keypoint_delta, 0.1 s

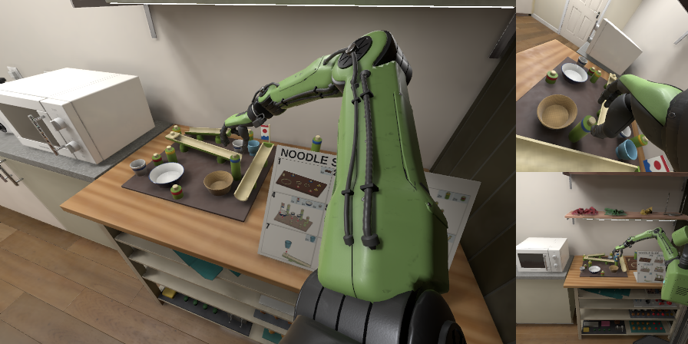R -81 395 628, -14 99 7, -88 -15 45, 48, tips 15 15 124, 24 77 125, 6 78 125, -10 40 66. Base. Head -49 39. Camera 552, 0 63 77, 100 0 0

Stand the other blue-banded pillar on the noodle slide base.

R500504500504500497497499503t500500500i500501500r500500499 B500500500
